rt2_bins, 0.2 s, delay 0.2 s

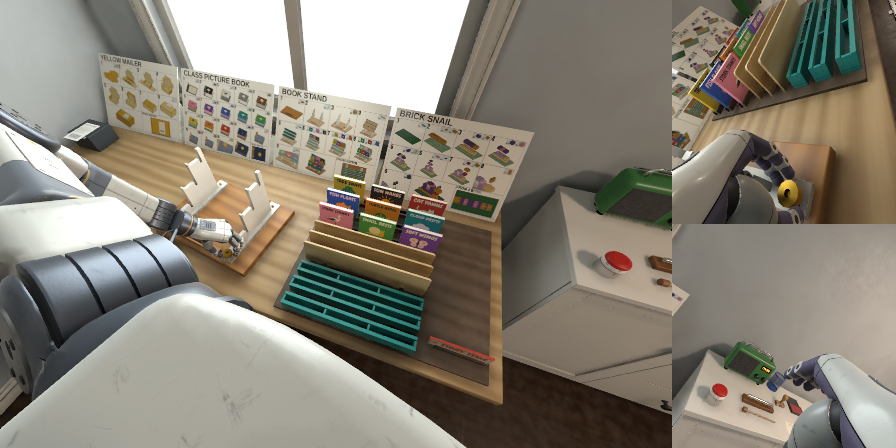R 501 -405 377, 53 0 -85, 85 0 53, 96, tips 15 -12 123, 21 106 124, 4 106 125, -13 107 122, -28 104 102. L 263 561 53, 1 -1 -100, -78 62 -1, 29, tips 15 -25 124, 23 -68 125, 6 -68 125, -10 -41 62, -21 -39 58. Base. Head 37 52. Camera 110 45 750, 49 36 -79, 60 -80 0

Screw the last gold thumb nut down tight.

0 128 128 128 128 128 128 0 128 128 128 128 128 128 128 128 128 128 128 128 128 128 128 128 128 128 128 127 79 211 128 121 126 127 130 128 128 130 127 128 128 126 128 128 128 128 128 128 128 128
